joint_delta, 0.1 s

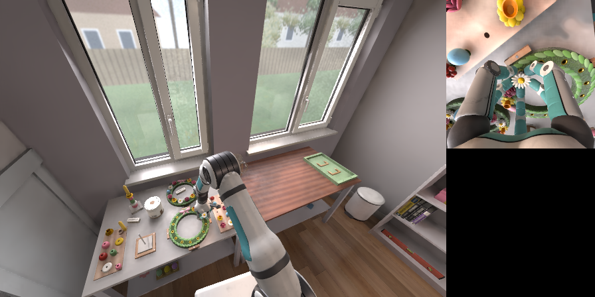R joints -15 54 97 0 29 -83, 585 138 56, 0 0 -100, -14 99 0, 30, tips 0 -23 146, 23 -7 146, 14 20 146, -13 18 146, -20 -7 146. Torso joints 702. Camera 28 165 964, 79 -22 -58, -26 -96 0

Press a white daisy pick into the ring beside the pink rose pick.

R500518491500490500485t500516491i478506488m486482488r514484489l521506488
